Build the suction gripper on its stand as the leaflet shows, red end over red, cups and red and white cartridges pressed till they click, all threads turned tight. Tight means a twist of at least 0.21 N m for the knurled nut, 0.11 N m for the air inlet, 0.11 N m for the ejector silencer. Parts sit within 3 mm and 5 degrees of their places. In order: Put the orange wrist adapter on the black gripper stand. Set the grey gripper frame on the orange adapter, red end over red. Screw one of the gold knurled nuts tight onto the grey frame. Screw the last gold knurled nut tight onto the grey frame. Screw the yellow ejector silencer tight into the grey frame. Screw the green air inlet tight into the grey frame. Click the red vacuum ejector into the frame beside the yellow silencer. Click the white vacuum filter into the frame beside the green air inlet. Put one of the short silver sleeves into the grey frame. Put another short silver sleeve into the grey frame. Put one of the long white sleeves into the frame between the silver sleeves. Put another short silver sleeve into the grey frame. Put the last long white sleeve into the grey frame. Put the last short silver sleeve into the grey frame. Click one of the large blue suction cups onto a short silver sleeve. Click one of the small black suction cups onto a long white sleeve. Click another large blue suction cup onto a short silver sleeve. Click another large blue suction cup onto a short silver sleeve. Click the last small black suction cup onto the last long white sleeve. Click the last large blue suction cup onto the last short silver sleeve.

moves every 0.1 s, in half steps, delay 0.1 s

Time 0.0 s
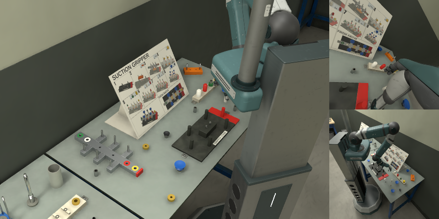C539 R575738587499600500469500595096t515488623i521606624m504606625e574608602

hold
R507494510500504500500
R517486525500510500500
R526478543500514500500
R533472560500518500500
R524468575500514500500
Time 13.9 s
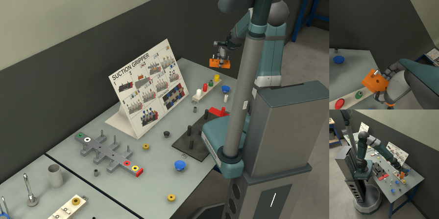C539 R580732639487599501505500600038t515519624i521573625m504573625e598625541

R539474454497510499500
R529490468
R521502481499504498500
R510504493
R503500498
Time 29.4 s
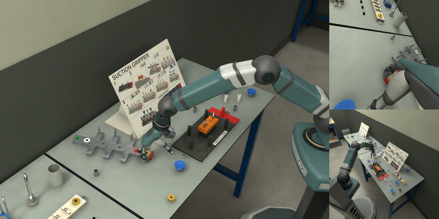C539 R505760505537593500407537501095t516492624i521602625m504603625e590661508

R546468554499510503500t500506500m500501500
R556470566499514503500t500503500m499500500
R565470572499516503500t500510501i500495501m500497500
R568474577499516503500t500504501i500498500m500498500
R567476578499516503500t500512501i500493501m500496500
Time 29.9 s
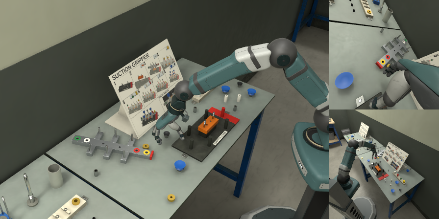C539 R519752521534594495407534512076t516503625i521593626m504595625e602647514

R567476578499518503500t500501500i500501500m500499500
R568476580499520503500t500506500i500497500m500496500
R571478580501520502500t499492499i500502499m500499500
R569480581502520503500
R569480581502522503500
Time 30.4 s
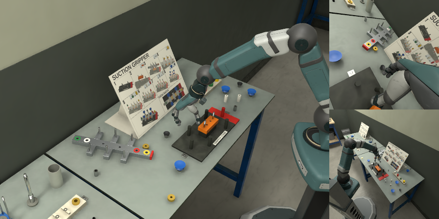C539 R538745541529595490409531529070t515506625i521591626m504592625e617636520

R571482580502522503500
R571484580502524503500
R572484582502524503500
R573486584502524503500
R573488581502526503500
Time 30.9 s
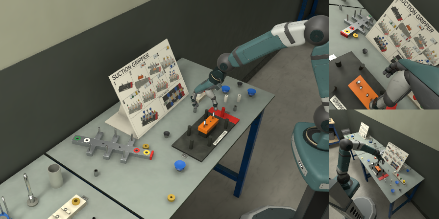C539 R556741562522597486417526549077t515501624i521592625m504592625e631630523

R575490580502526503500
R576490581503526505500
R578490580505526504500
R581488578505526504500
R582488575505526504500
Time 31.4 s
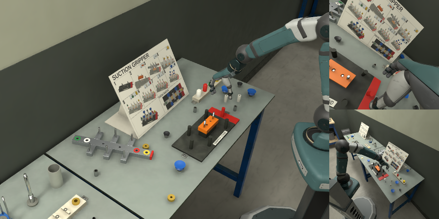C539 R576738582513598484431521569077t515501624i521592625m504592625e642627525

R585490573504528502500
R587490572504528502500
R590490570505528504500
R592492566507528503500
R593494563506526501500
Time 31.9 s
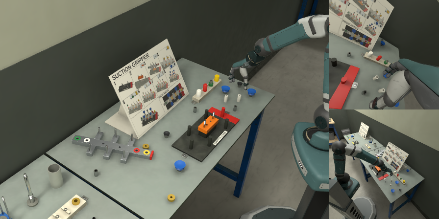C539 R598735600505599485451516586077t515501624i521592625m504592625e649626525

R593496563506526501500
R594500562506528501500
R597504558506528501500
R597506558506526501500
R597508555506526501500
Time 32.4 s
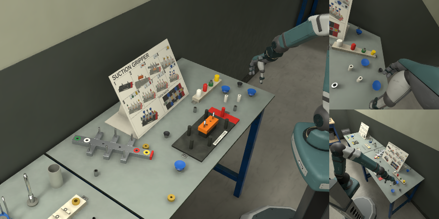C539 R621735615499599489474511596077t515501624i521592625m504592625e654626527

R598510553507524500500
R597512551507524500500
R590514548506522501500
R577516540504518499500
R563518533504514499500
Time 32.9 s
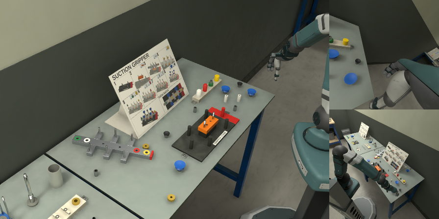C539 R645738628496600494496506600077t515501624i521592625m504592625e658628534

R543516522504510499500
R528516513
R516510506
hold
R503500501500500500500
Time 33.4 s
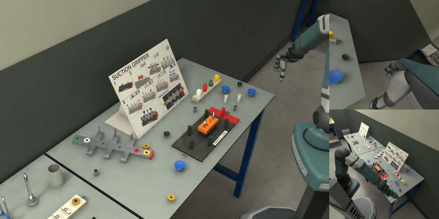C539 R653742632496600496502504600077t515501624i521592625m504592625e660630540

hold
hold
B500500504
B500500511
B500500520
R497498499 B500500528
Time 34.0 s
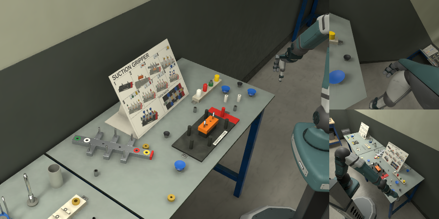C539 R651742632496600496500504600077t515501624i521592625m504592625e660630539

B500500535
B500500542
B500500549
B500500556
B500500561
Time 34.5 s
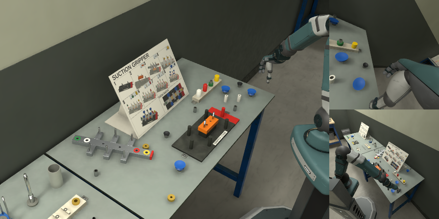C539 R631742626497600495485504599077t515501624i521592625m504592625e655630537

R499500498 B500500566
B500500571
B500500575
B500500577
B500500580
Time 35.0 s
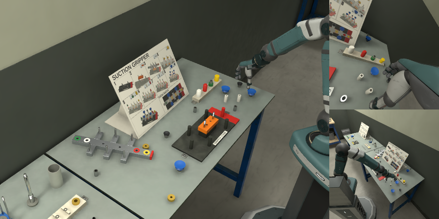C539 R601742610498600495459504591077t515501624i521592625m504592625e648630530

B500500582
B500500582
B500500582
B500500581
B500500580
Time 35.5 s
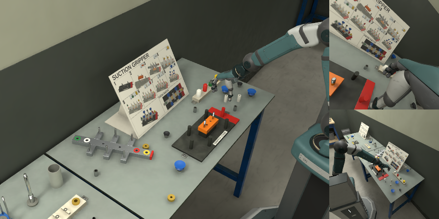C539 R573742582500600494433504574077t515501624i521592625m504592625e642630521

B500500578
B500500574
B500500570
B500500566
B500500561
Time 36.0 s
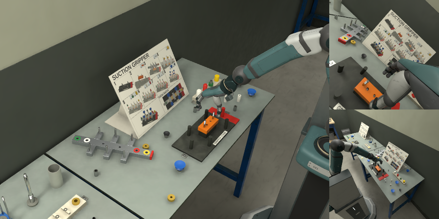C539 R556742550501600495415504552077t515501624i521592625m504592625e640630510

B500500554
B500500548
B500500541
R500500500 B500500534
B500500526
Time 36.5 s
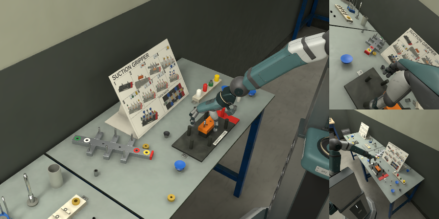C539 R550742527502600495407504535077t515501624i521592625m504592625e640630503

R498500501 B500500518
B500500510
B501500503
R500500500 B505500498
B510500494
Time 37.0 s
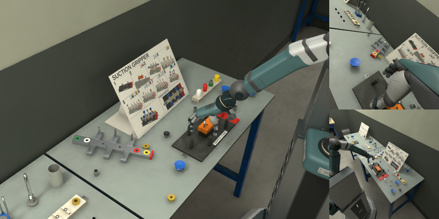C539 R549742521503600495405504531077t515501624i521592625m504592625e640630501

B517500491
B523500488
B529500485
B535499481
R500500500 B541499479
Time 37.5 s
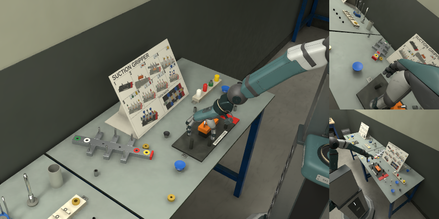C539 R546742516502600495406504534077t515501624i521592625m504592625e636630492

R500500500 B546499478
B550499476
B555499472
B559498471
B562498468
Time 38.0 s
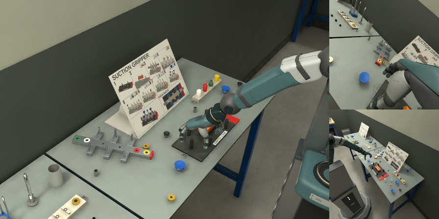C539 R537742502502600495410504544077t515501624i521592625m504592625e626630472

B565498468
B568498467
R500500500 B570498466
B571498465
B572498464
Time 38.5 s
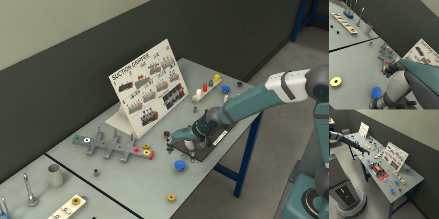C539 R524742485501600495417504555077t515501624i521592625m504592625e608630445

B572497463
B572497463
B572498466
B570498467
B568498466
